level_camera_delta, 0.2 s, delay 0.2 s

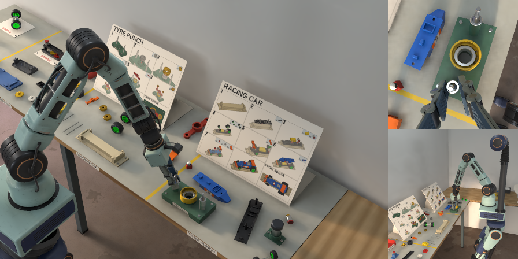R -43 1342 1222, 35 94 -3, -12 1 -99, 21. Base. Camera 1414, 1 67 74, 100 -2 0

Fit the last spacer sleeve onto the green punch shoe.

R501503499500500501511 B500500500
